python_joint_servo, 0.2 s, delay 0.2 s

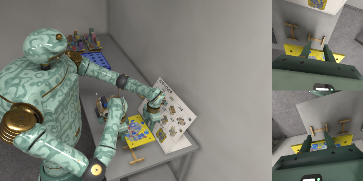R joints 64 11 -70 110 112 -139 109, 381 7 200, 9 5 -99, -51 86 0, 42. L joints 68 15 -55 79 117 -141 -42, 516 90 207, -8 -4 -100, 52 -86 0, 42. Torso joints 366. Base. Camera 499 -677 1008, -7 80 -59, 99 13 6
right.servo_j([1.125, 0.195, -1.213, 1.920, 1.954, -2.428, 1.903])
right.gripper.move(0.042)
left.servo_j([1.184, 0.255, -0.956, 1.382, 2.038, -2.469, -0.730])
left.gripper.move(0.042)
torso.move(0.366)
base.move(0.000, 0.000, 0.000)

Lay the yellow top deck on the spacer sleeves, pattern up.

right.servo_j([1.146, 0.190, -1.200, 1.914, 1.953, -2.425, 1.903])
left.servo_j([1.197, 0.256, -0.969, 1.396, 2.094, -2.464, -0.707])
